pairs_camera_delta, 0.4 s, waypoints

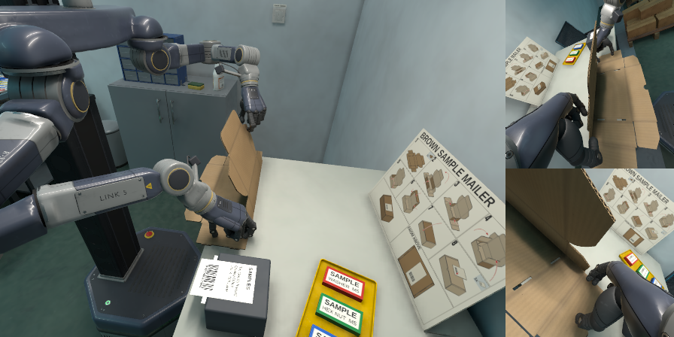R -58 167 642, -5 78 62, 100 -1 9, 62, tips 15 8 124, 24 86 125, 6 85 125, -10 41 66, -21 39 60. L -26 -143 872, -17 78 60, -38 -62 69, 27, tips 16 -18 107, 16 -75 107, 6 -44 74, -10 -40 66, -22 -39 59. Base. Camera 1319, 6 -83 -56

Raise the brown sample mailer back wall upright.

R: position x=-3 y=+17 z=+13 rotation rx=+0.8 ry=-0.4 rz=+1.1 grip=-1 thumb thumb_x=+2 thumb_y=+5 thumb_z=+1 middle middle_x=+2 middle_y=+11 middle_z=+4 ring ring_x=+0 ring_y=+0 ring_z=-1 little little_x=+0 little_y=+0 little_z=+0 | L: position x=-1 y=+15 z=+9 rotation rx=-2.6 ry=+11.9 rz=+12.2 grip=+1 thumb thumb_x=+0 thumb_y=+1 thumb_z=+0 index index_x=+0 index_y=+0 index_z=+0 middle middle_x=+0 middle_y=+0 middle_z=+0 ring ring_x=+0 ring_y=+0 ring_z=+0 little little_x=+0 little_y=+0 little_z=+1 | base forward=-1 left=+0 turn_left=+0.0
